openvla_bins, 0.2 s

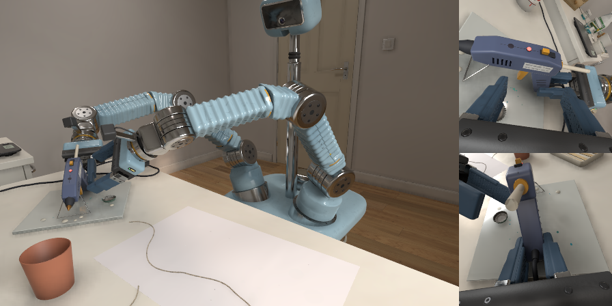R -367 73 699, 28 75 -60, -95 13 -29, 25. L -303 42 641, -85 42 31, -17 -78 60, 78. Camera 1033, -4 -96 -28

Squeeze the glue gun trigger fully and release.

128 128 128 128 128 128 1 128 128 128 128 128 128 213
